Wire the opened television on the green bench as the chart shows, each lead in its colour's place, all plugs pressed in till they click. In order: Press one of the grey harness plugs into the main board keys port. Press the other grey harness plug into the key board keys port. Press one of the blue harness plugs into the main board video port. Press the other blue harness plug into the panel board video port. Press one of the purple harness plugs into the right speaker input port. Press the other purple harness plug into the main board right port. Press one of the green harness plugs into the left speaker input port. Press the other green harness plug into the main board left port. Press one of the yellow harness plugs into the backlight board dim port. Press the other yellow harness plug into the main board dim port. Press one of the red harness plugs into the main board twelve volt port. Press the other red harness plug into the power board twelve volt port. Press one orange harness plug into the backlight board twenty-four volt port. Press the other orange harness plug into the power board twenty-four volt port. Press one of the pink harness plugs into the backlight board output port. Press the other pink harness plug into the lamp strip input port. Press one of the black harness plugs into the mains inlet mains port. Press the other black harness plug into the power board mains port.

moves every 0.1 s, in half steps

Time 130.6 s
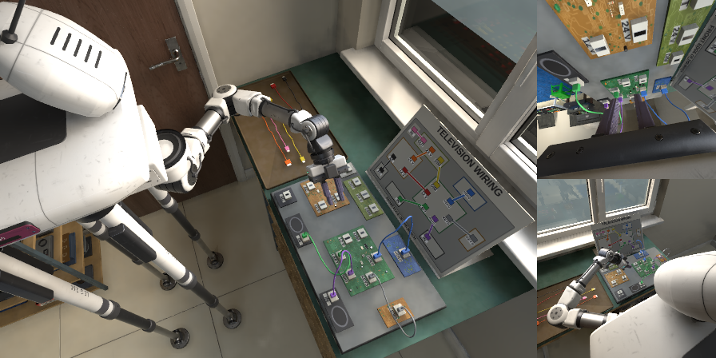C557 R524720372524571434594500534027e441695462

R465498597e420510519
R465502597e420512515
R465502597e425512509
R465502597e429512506
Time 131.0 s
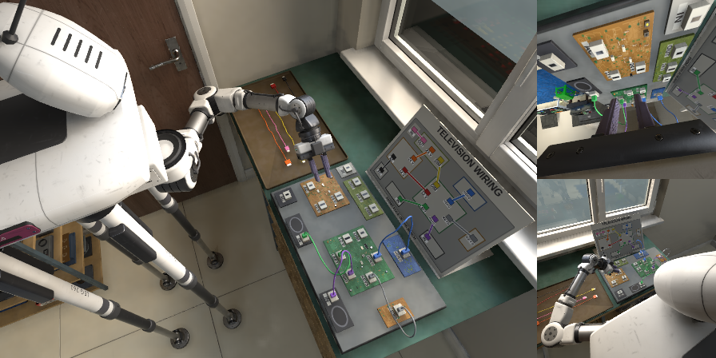C557 R517720393524571434594500534027e423698465

R465502597e434510502
R465504597e438508500
R465506597e442506499
R465512595e452510496
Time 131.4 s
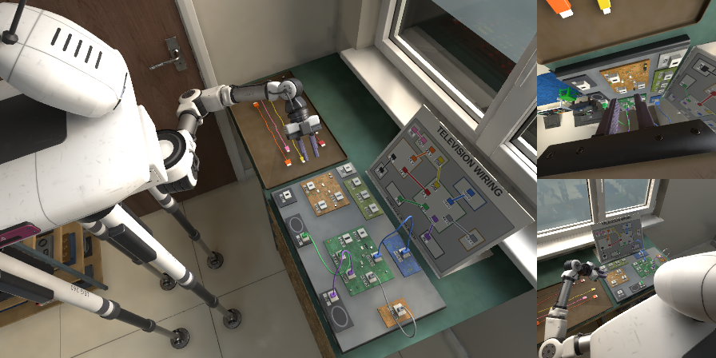C557 R509721415524571434594500534027e409700465

R468524588e458512494
R471538582e464514493
R476550570e471520491
R479554558e479522490
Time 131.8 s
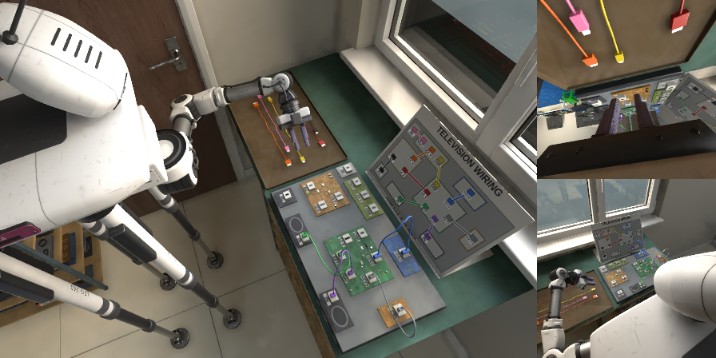C557 R503730431524571434594500534027e401703464

R484544541500500500500e485516493
R492528527
R497516514
hold
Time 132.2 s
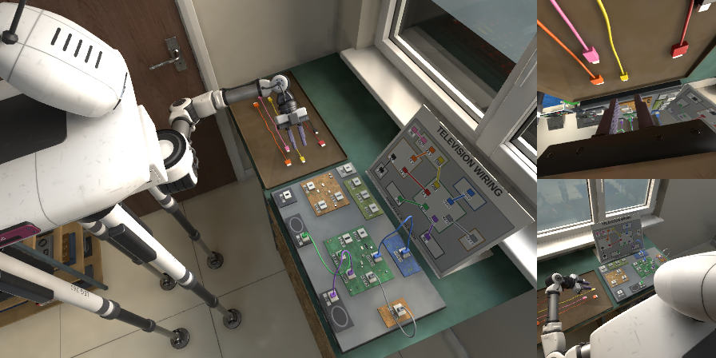C557 R501736436524571434594500534027e399706462

hold
hold
R500510496
R503524492500502500500
R507538489
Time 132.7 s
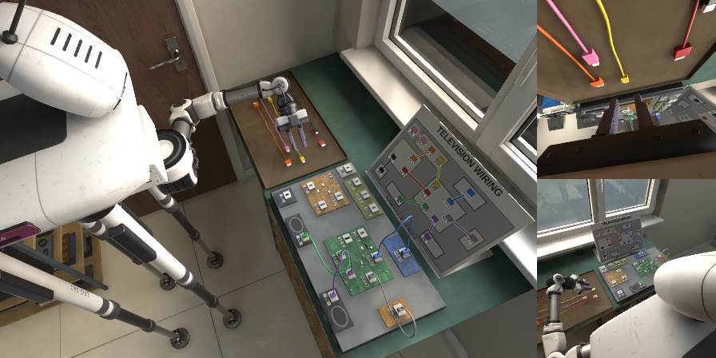C557 R501738436524571434594500534027e399708462

R507548487
R505544490e503518494
R502534496e500510496
R502524500
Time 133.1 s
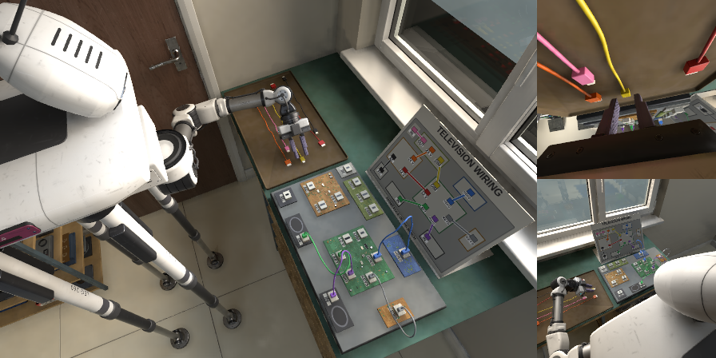C557 R503747434523571433594500533027e400712460

R500514500
R500506500
R500502500
hold
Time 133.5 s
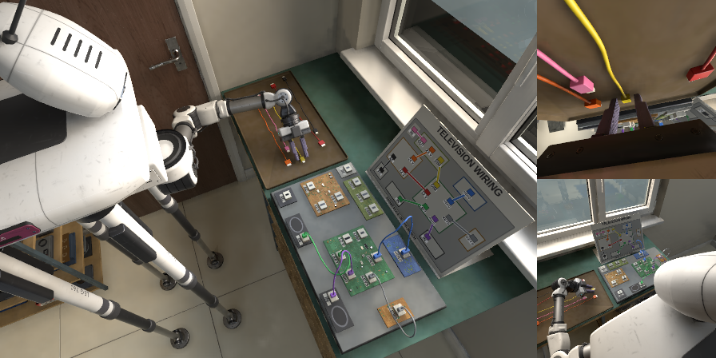C557 R503749434523571434594500533027e400713460

hold
hold
R500502502500502500473
hold
hold
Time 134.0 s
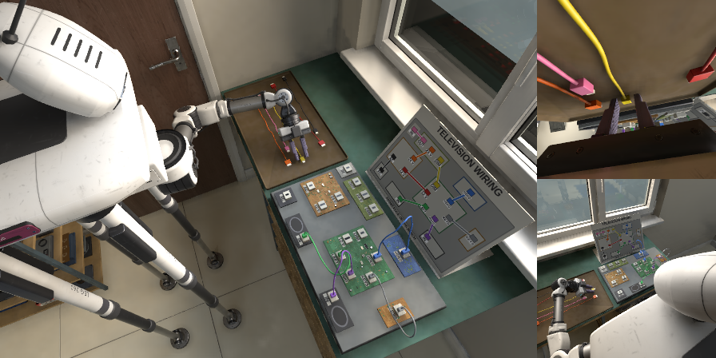C557 R503749434523571433595500533020e400713460

hold
hold
hold
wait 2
R500490500502500500500
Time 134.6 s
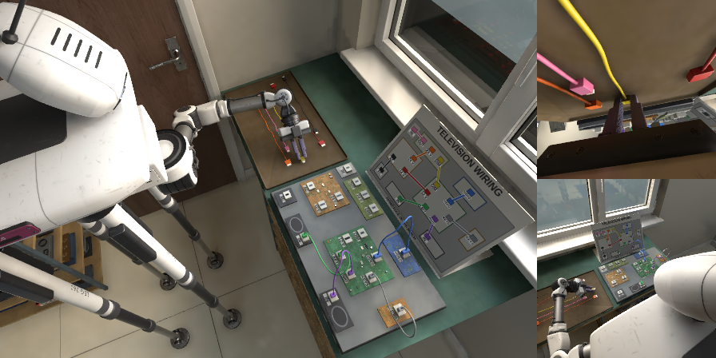C557 R503749434523571433595500533014e400713460

R500478500504500500500
R502462498512500503500
R507448493519500508500e512446521
R514438483527500510500e528424527
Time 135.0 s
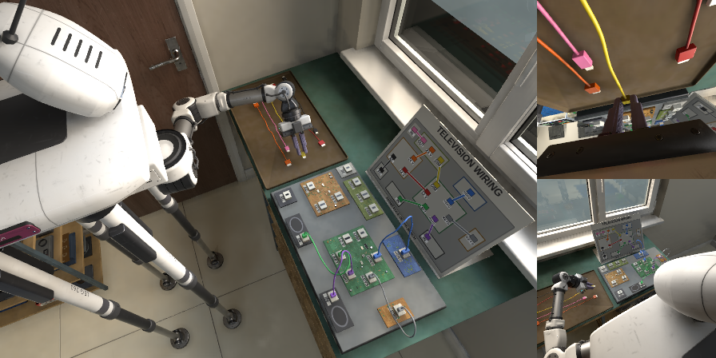C557 R504740433520579442595500533014e402706463

R522436476531500511500e544414526
R533438467535500511500e562410522
R540442457537498513500e579404515
R544450452537498513500
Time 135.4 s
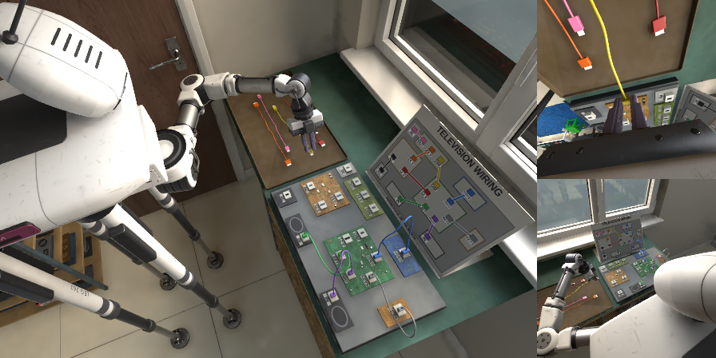C557 R511727425512593465594500533014e415686467

R547460450537500511500
R549472446535500511500
R553484442535500513500e619424466
R555494441537500513500
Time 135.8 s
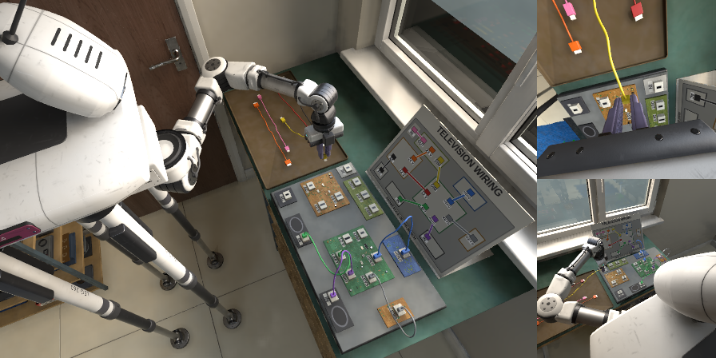C557 R522722413502600492594501533014e439669463

R556498439537498511500
R556500439537498511500
R558500439537500513500e622458412
R558500439537500513500
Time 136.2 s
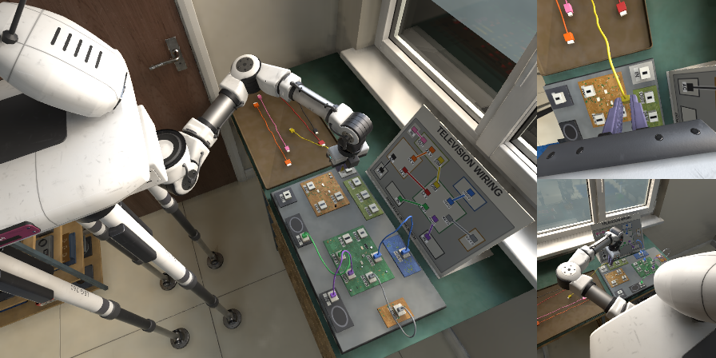C557 R534722400492598519594501534014e466658448

R556500437537500511500
R556500437537500511500
R556502439537500511500e590496373
R553510441537500513500e579492360
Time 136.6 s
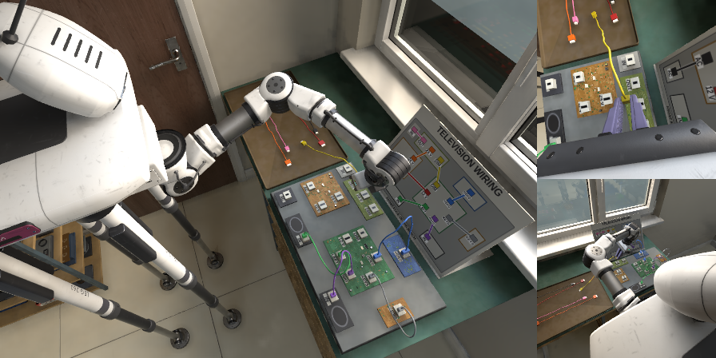C557 R547722387483587545594500535014e488656423

R553516441535500513500e568496349
R549522446533500511500e553512356
R542526456529502509500e539534377
R531522467522502506500
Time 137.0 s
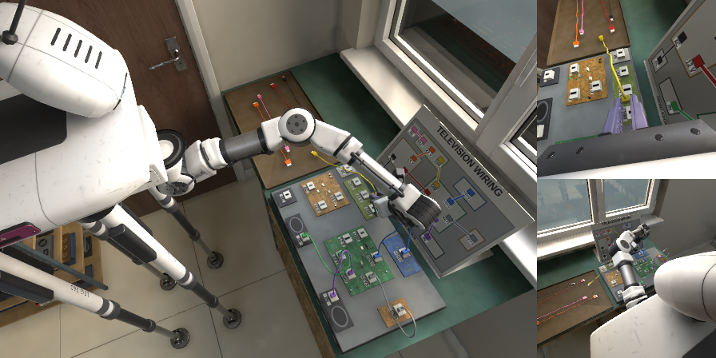C557 R557727376476573564594500535014e500659392

R520516480516500503500
R509508491508500503500
R502504498
hold
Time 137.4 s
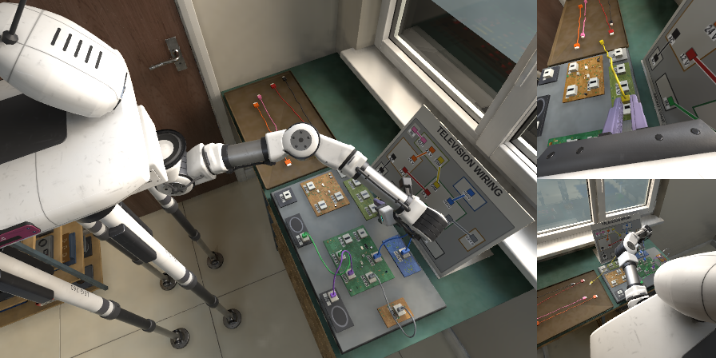C557 R558728374475569568594499535014e502664384

hold
hold
hold
hold
